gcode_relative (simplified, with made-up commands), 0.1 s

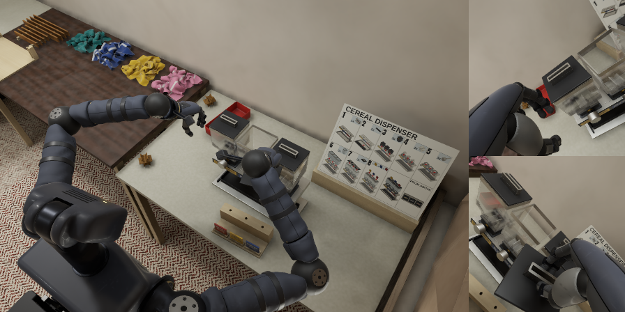R 559 -128 406, 3 2 -100, 97 26 4, 13, tips 16 37 123, 24 65 125, 6 65 125, -10 43 56, -22 42 51. L 592 156 417, 4 -2 -100, -100 3 -4, 35, tips 16 -21 124, 24 -71 125, 7 -72 125, -10 -40 66, -21 -39 59. Base. Camera -22 -472 1337, 50 38 -78, 56 -83 -5

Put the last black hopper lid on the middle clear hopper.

T1 G91 G1 X16.0 Y13.4 Z11.5 A0.3 B-0.1 C-2.3 S0.0
T2 G91 G1 X0.0 Y0.0 Z0.0 A0.0 B0.0 C0.0 S35.1
